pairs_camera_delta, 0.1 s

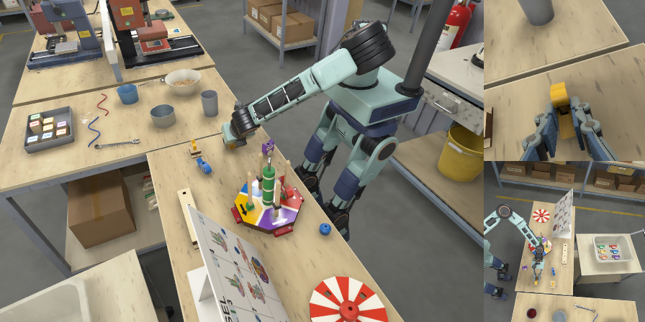R -43 -77 1127, -19 14 97, 94 -25 22, 18. Base. Camera 743, -3 -73 -68

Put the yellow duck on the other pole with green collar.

position x=+0 y=-4 z=-3 rotation rx=-0.1 ry=+0.1 rz=-0.1 grip=-11 | base forward=+0 left=+0 turn_left=+0.0
